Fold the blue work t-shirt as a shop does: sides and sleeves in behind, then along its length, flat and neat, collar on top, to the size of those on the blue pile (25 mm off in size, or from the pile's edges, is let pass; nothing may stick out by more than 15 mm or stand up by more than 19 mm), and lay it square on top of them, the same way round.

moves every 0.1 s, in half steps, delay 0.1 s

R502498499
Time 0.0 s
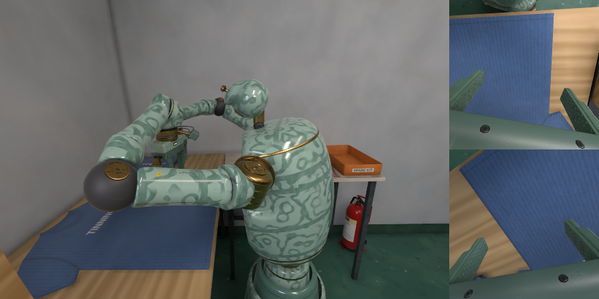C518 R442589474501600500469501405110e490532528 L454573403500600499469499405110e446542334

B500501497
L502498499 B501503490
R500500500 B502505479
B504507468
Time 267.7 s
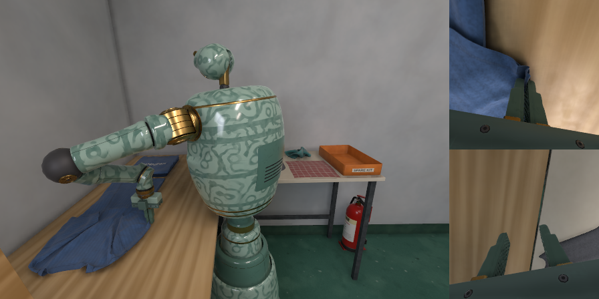C518 R484601599489598514595506532043e561539579 L415638438500600500599500488004e390548378

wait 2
L496492500
L493480499500496500500
L486464498500494500500
L479450497500492500500
L466438494500488500500
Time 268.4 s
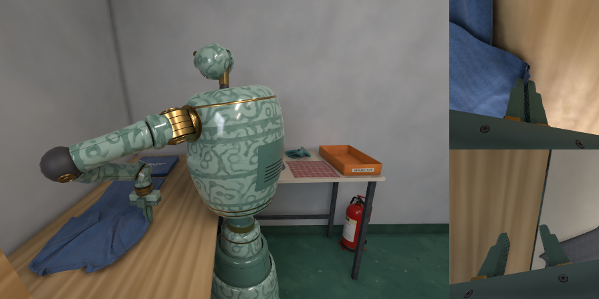C518 R484601599489598513595506532043e561539579 L413635437500600500600500490004e390546376

L458432492500484500500
L450428489500480500500
L446428485500474500500
L439432481500468500500
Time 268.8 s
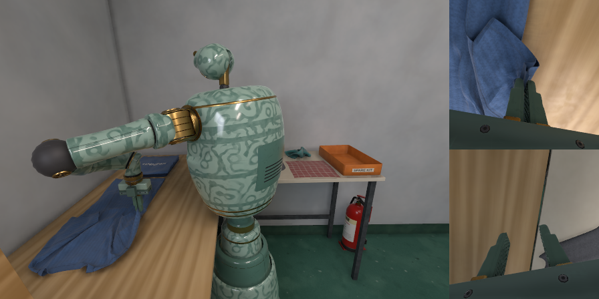C518 R484601599489598513595506532043e561539579 L405621436500600500600500501004e394539368

L436440478500468500500
L430458476500468500500
L428478475500468500500
L422498474500466500500
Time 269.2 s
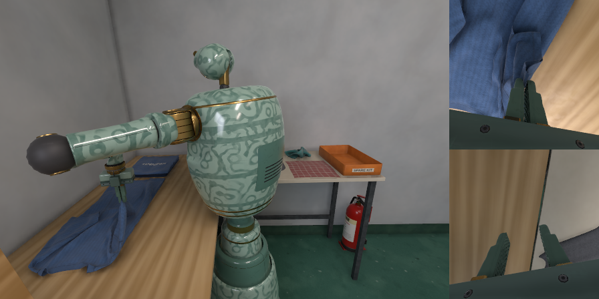C518 R484601599489598514595506532043e561539579 L391609432500600500597500523004e400535361

L420512473498466501500
L417520472498466501500
L420526473500466500500
L428534475501470502500
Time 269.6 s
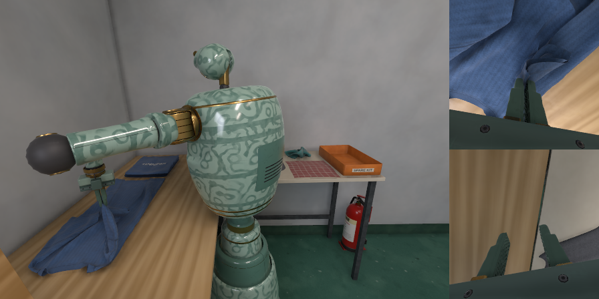C518 R484601599489598514595506532043e561539579 L375610427501600500589499546004e400535361

L434542479499476503500
L439552481499478503500
L444560481500480500500
L454562483500482500500
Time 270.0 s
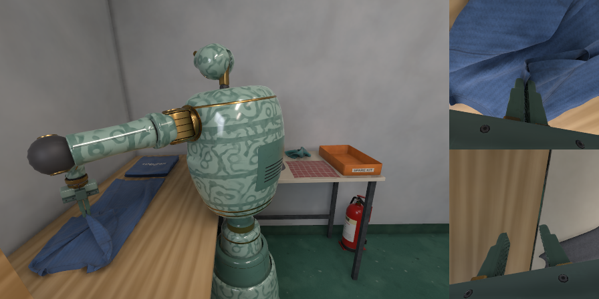C518 R484601599489598514595506532043e561539579 L360619423501600500578500563004e397537365

L465556488499484503500e480510528
L477544494499488503500
L485528496
L494516496500498500500
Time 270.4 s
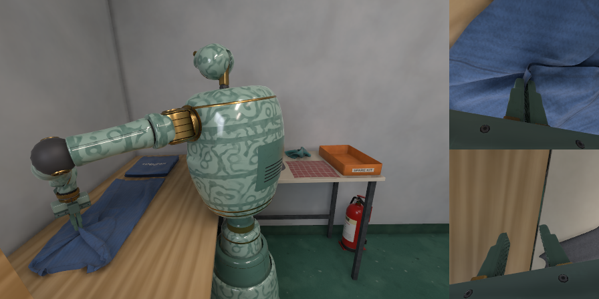C518 R484601599489598514595506532043e561539579 L352630420500600500570500571004e393539370

hold
hold
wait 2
L499502498501500502508
L496510493
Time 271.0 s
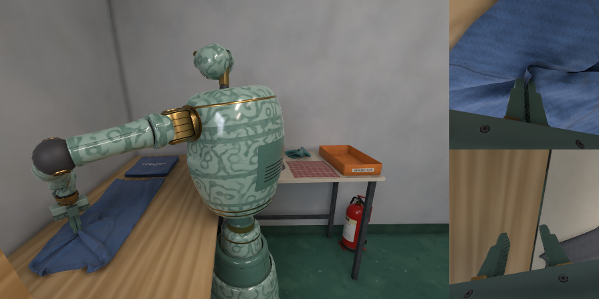C518 R484601599489598514595506532043e561539579 L351632420500600500569500572004e392540371

L493518490500498500525
L489514487
L486504485500500500528
L480498477
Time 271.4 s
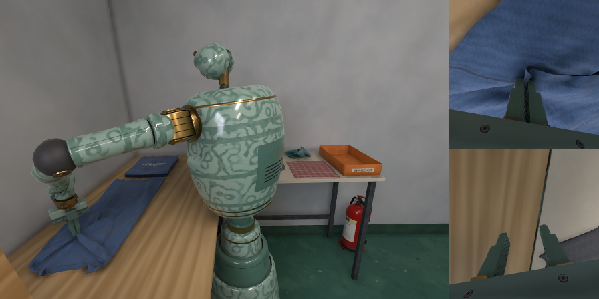C518 R484601599489598514595506532043e561539579 L350635418500600500569500572009e392541372

L473496469
L475480472
L481464480
L486466494500504500500
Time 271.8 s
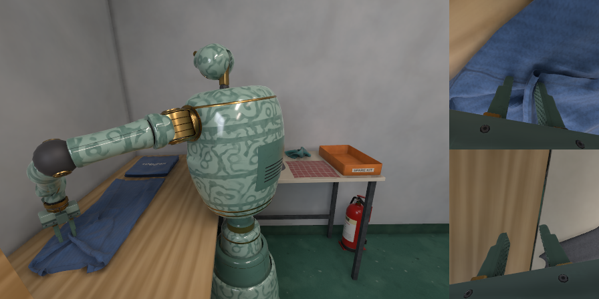C518 R484601599489598514595506532043e561539579 L345634413500600500569500572032e392541371

L487478504500510500503
L481482516500516500500
L476476523500524500500
L469474533500530500500
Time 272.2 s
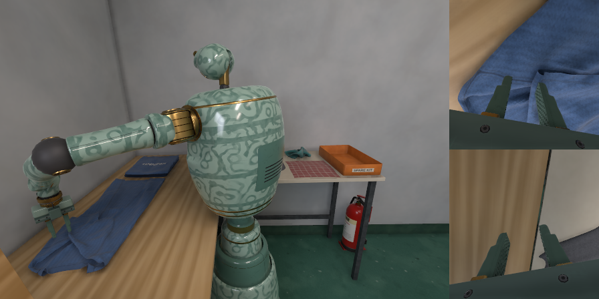C518 R484601599489598514595506532043e561539579 L341628413500600500574500568035e392539372

L466478539498536501500
L465488546498538501500
L466500548500538500500
L468508554500538500500
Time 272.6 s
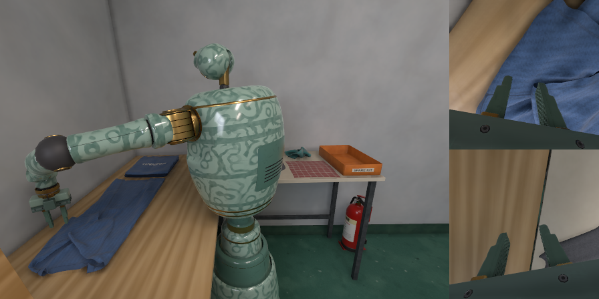C518 R484601599489598514595506532043e561539579 L334624421500600500588500548035e388540379

L470516557500538500497
L471524559500538500500
L474530555500536500500
L479534544501530502500
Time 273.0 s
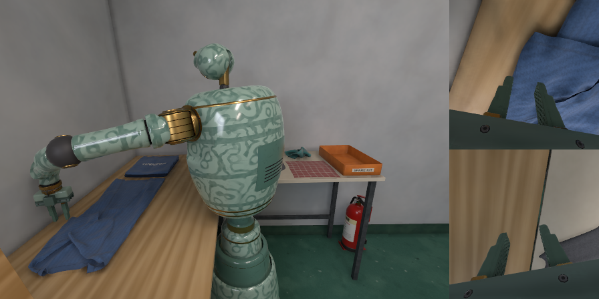C518 R484601599489598514595506532043e561539579 L328627433501600500598499522032e383544393

L486536529501522502500
L491532518501512502500
L495528512498506501500
L498516505
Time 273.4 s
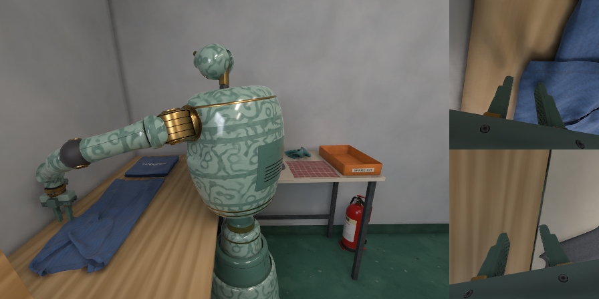C518 R484601599489598514595506532043e561539579 L325635440501600500600499505032e381549405

L498506501501502502500
L499498498
hold
hold
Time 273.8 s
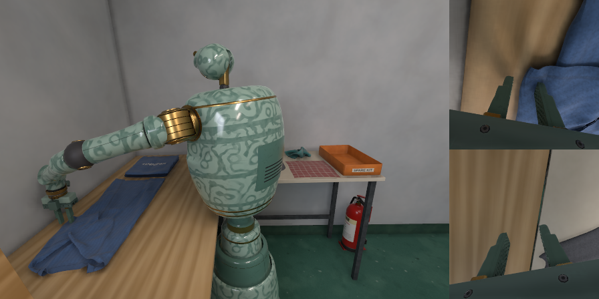C518 R484601599489598514595506532043e561539579 L325637441500600500600500504032e382551407

L500506500
L497512499
L499512498
hold
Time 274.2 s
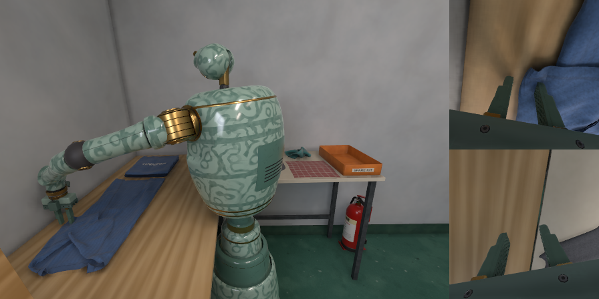C518 R484601599489598514595506532043e561539579 L324638441500600500600500504032e382552408

hold
L500502500500500500495
hold
hold
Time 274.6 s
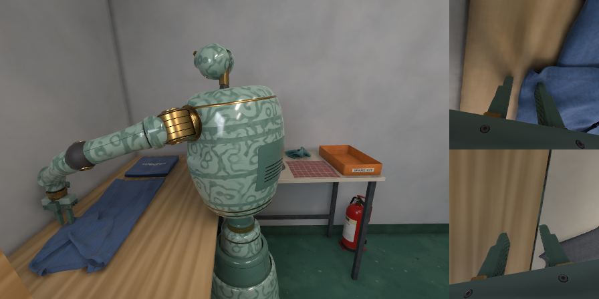C518 R484601599489598514595506532043e561539579 L324638441500600500600500504027e382552408

hold
L501502497500500500495
hold
L502502499500500500495
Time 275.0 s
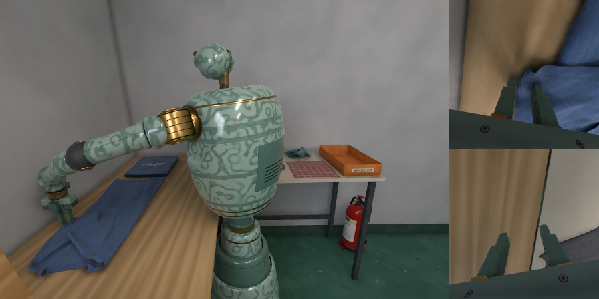C518 R484601599489598513595506532043e561539579 L324638441500600500600500504022e382552408

hold
hold
L502502499500500500494
hold
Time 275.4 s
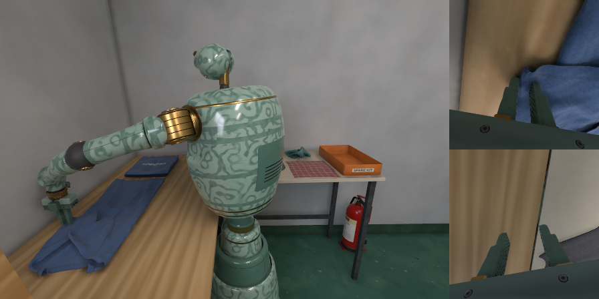C518 R484601599489598514595506532043e561539579 L325638441500600500600500504011e382552408

hold
L501502497500500500495
L502502499500500500495
L502502499
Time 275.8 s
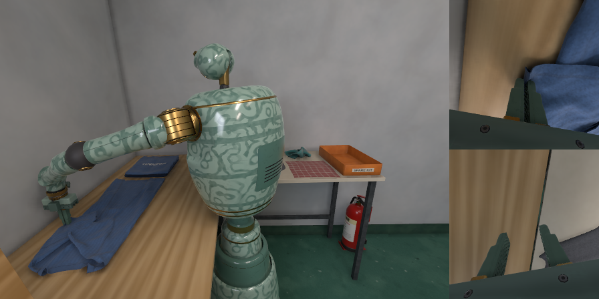C518 R484601599489598514595506532043e561539579 L325638441500600500600500503004e382552408

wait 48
L504502498
hold
hold
hold
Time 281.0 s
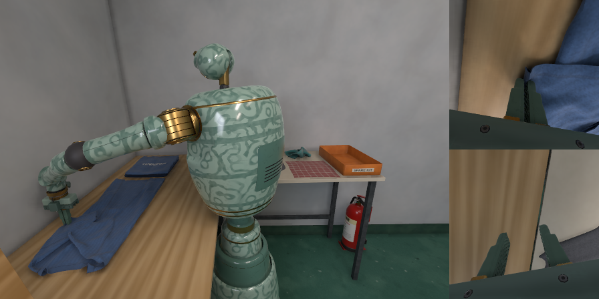C518 R484601599489598514595506532043e561539579 L325638441500600500600500503003e382552407

hold
L505492497
L508480498500502500500
L514464497500504500500
L520450495500506500500
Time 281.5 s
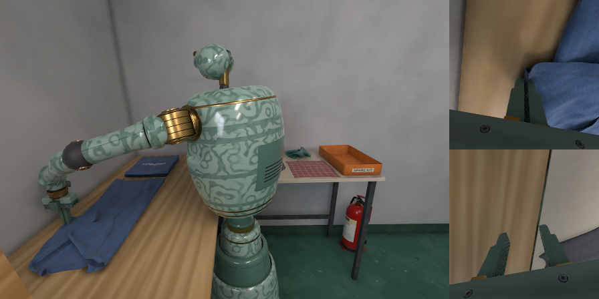C518 R484601599489598513595506532043e561539579 L326637441500600500600500503003e382550405

L527436491500510500500
L535430489500512500500
L545426487499518498500e512450438
L552426483499522498500e517454436
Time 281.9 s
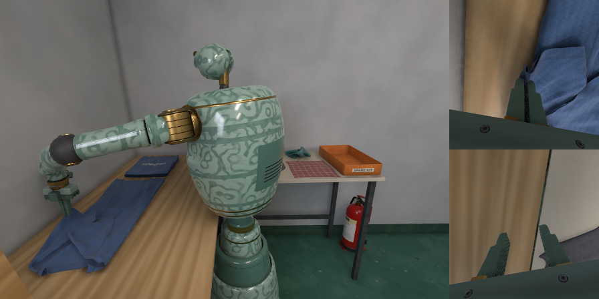C518 R484601599489598513595506532043e561539579 L331624439499600500600501496003e382542394

L558430478501524497500e523462433
L564440475501526497500
L567460473499528498500
L571484472499528498500
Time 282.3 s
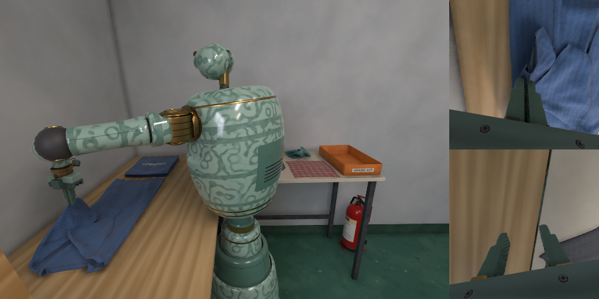C518 R484601599489598513595506532043e561539579 L342610435500600500598501480003e387534380

L574502470499530498500
L579514470499530498500
L581522469500530500500
L576526469500530500500
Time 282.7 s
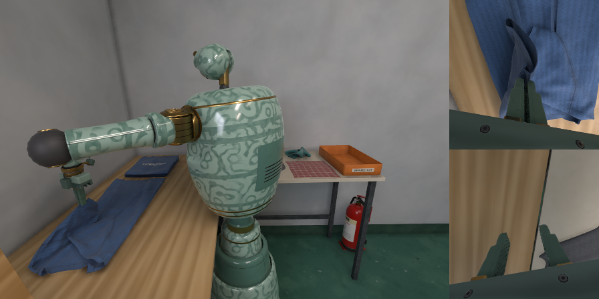C518 R484601599489598513595506532043e561539579 L357609429500600500591500460003e394534368

L570532470499528498500
L565540473499524498500
L559552475499520498500
L553560476500520500500
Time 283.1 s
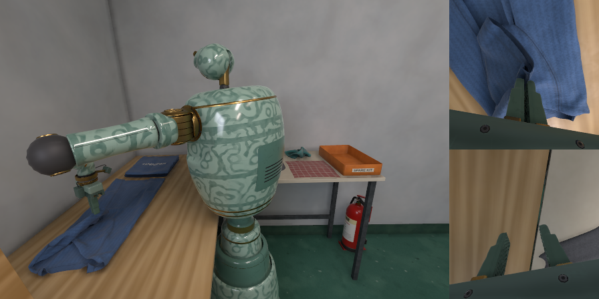C518 R484601599489598513595506532043e561539579 L372616423500600500582500442003e401535360

L544558481500518500500
L534552483502516499500
L525540488502512499500
L516528492500506500500
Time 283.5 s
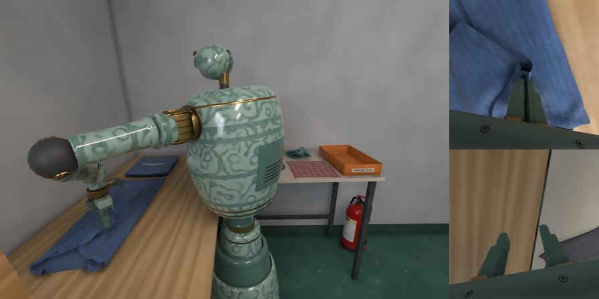C518 R484601599489598514595506532043e561539579 L381628418500600500573500432003e403536358

L507514496
hold
hold
L502498499
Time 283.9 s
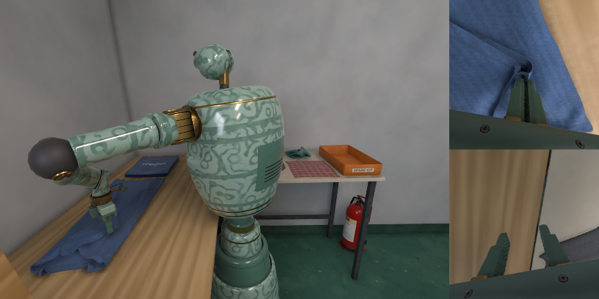C518 R484601599489598514595506532043e561539579 L383632417500600500571500430003e402537359

L500498500
L496492502
L490486503500498500500
L482476504500496500500
L473468504500492500500
